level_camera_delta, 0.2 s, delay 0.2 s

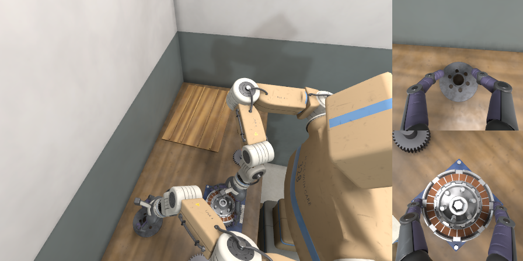R 64 843 281, -38 90 -22, -50 0 87, 126, tips 0 -77 145, 0 79 145. L -245 810 238, -64 77 9, 14 0 99, 54, tips 0 36 146, 0 -35 147. Base. Camera 896, -4 79 61, 100 5 0

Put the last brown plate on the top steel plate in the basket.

R498472503500500500500t500495497i500504496 L500500500500500500499t500499500i500500500 B500500500
